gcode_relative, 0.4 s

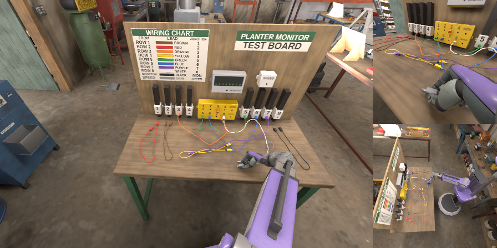R 507 -257 889, -2 53 -85, 100 0 -2, 0, tips 16 38 122, 16 62 122, 7 32 76, -8 28 68, -16 30 58. Base. Camera 37 154 1692, 73 -14 -67, -19 -98 0

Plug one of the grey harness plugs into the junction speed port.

G91 G1 X12.0 Y13.6 Z100.8 A12.3 B0.0 C-1.6 S0.4
M100 (thumb) 1.1 6.1 -3.4
M100 (index) 1.4 -5.6 -3.2
M100 (middle) 0.0 0.1 -3.6
M100 (ring) 0.1 0.3 -2.6
